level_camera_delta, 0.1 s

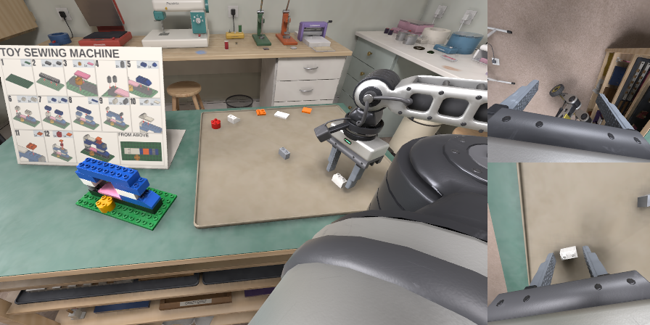R 234 367 364, 0 100 0, -44 0 90, 52. L -512 282 -250, 0 100 0, -5 0 100, 110. Base. Head -47 42. Camera 404, 0 67 74, 100 0 0

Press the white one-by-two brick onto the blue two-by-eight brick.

R500511500500500500500 L500500500 B500500500
